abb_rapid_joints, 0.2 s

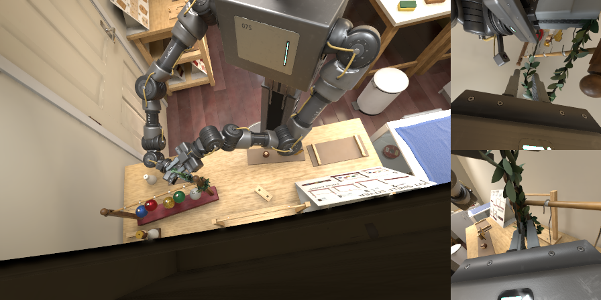R joints 61 25 -104 51 15 64 -111, 600 -83 237, -6 99 -9, 100 5 -2, 7. L joints 31 -8 -50 93 16 -56 20, 622 -135 346, 80 -46 -38, 43 89 -15, 25. Torso joints 921. Base. Camera 655 253 1104, -25 -30 -92, -51 85 -14
T_ROB_R: MoveAbsJ [60.6,25.2,-104.0,50.9,15.4,63.8,-110.6], vmax, fine, tool0;
T_ROB_R: g_MoveTo 6.9;
T_ROB_L: MoveAbsJ [31.4,-8.3,-49.9,92.9,15.6,-56.2,20.5], vmax, fine, tool0;
T_ROB_L: g_MoveTo 24.9;
Set_torso [921.4];
Set_base [0.0,0.0,0.0];

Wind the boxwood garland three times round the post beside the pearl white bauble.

T_ROB_R: g_MoveTo 4.3;
T_ROB_L: g_MoveTo 20.9;
